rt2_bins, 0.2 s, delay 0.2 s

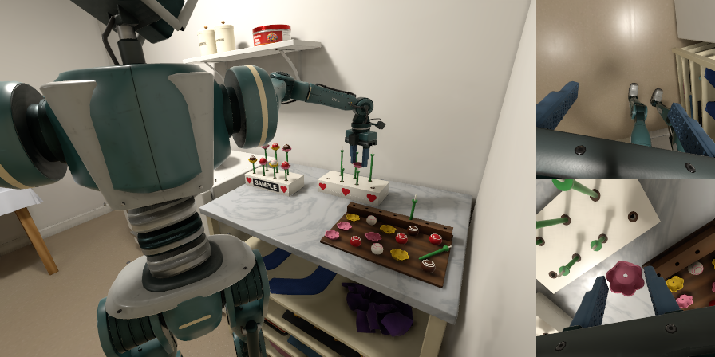R 203 -680 176, -1 0 -100, -99 -11 1, 45. L 473 317 269, 0 0 -100, 0 -100 0, 110. Base. Camera -513 -33 508, 87 -32 -38, -38 -92 -8

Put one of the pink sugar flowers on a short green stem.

0 155 124 128 126 129 152 155 128 128 128 128 128 128 0 128 128 128
